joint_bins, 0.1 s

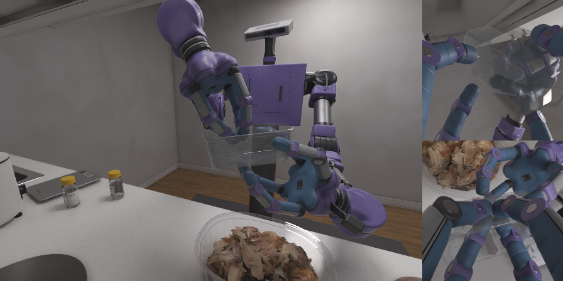R joints 69 -8 59 89 -150 17, 764 -48 290, 14 48 -87, 36 79 49, 7, tips 0 -13 179, 12 -1 179, 0 13 179, -12 0 179. L joints 41 -4 50 -84 82 -80, 788 -3 245, 31 -81 50, 53 58 61, 90, tips 0 71 179, 38 0 179, 0 -39 179, -67 -1 179. Camera 1155 16 380, -93 -28 -25, -29 96 -1

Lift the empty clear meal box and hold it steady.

128 128 128 128 128 128 0 128 128 128 128 128 128 128 128 128 128 128 128 128 128 128 128 128 128 103 128 128 128 125 128 128 128 131 128 128 128 128
